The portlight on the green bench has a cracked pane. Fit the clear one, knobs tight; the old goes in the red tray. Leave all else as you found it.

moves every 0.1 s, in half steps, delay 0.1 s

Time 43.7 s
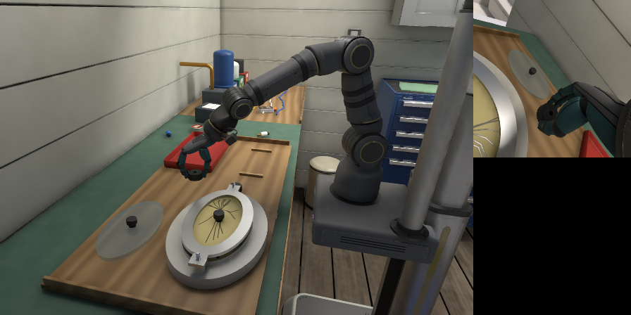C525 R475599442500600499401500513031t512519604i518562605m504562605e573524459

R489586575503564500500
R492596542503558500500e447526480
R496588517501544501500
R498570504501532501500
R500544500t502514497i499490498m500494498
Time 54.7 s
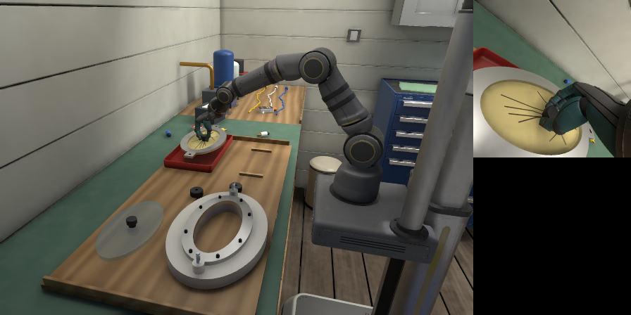C525 R473610530500600502421499562017t513524604i518553605m504554605e559534479

hold
R500514497
R500532494500498500500
R500544494
R499538499
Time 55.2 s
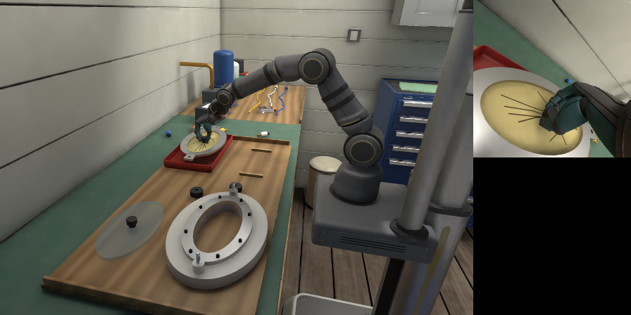C525 R473614529500600502421499561017t513524604i518553605m504554605e557535479

R500526500
R500520500t501515496i500492498m500495498
Rt500505499i500497500m500498500
R503502500t500499500i500501500m500501500
R503498500t500498500i499501500m500501500
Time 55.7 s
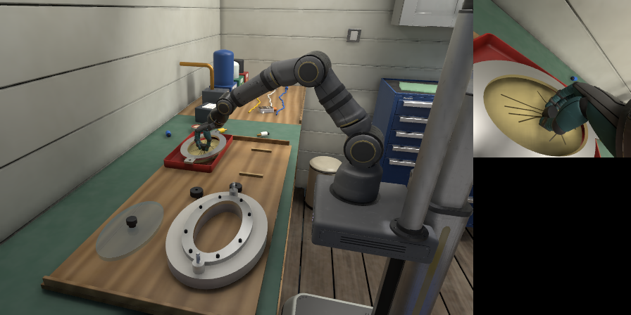C525 R472619529500600502421499561019t513523604i518554605m503556605e555537480

Ri500502499m500501499
Rt500498500i500502500m500502500
Rt500494500i500506500m500506500
Rt500491500i500508500m500508500
Rt500493500m500506500
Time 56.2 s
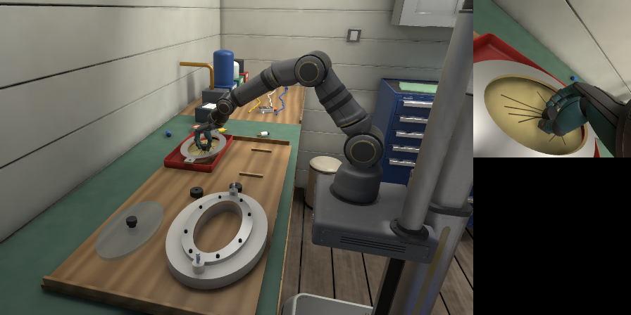C525 R473619529500600502421499561031t513517604i518561605m503562605e556537480

Rt500497500
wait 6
R499500501
hold
hold
hold
R501474501500496500500
